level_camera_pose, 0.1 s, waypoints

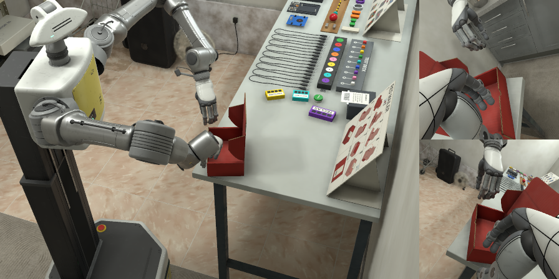R -69 1266 1304, -15 98 12, 36 -6 93, 34, tips 15 26 134, 24 76 135, 7 76 135, -11 76 132. L -77 1281 1563, 0 100 1, -31 -1 95, 49, tips 13 -18 134, 25 -83 135, 6 -83 135, -12 -84 132. Base. Camera 2240, -3 67 74, 100 4 0
R483817576485598512536494593034t500500500i500500500m500500500r500500500 L481820641500600501469499595049t500500500i500500500m500500500r500500500 B500500500

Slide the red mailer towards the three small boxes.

R482817577487599510532494595033t499501500r500501500 L481820641500600500469500595049
